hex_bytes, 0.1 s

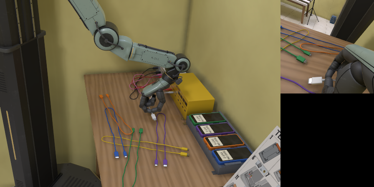R 92 792 1230, 4 98 -21, -100 6 7, 0, tips 21 50 128, 25 65 130, 8 53 78, -13 50 71. Base. Camera 830, 2 49 87, 100 -5 0

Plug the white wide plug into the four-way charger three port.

800800800800800800FFF7FA7DA8227F68208218008077F18008057F3800800800
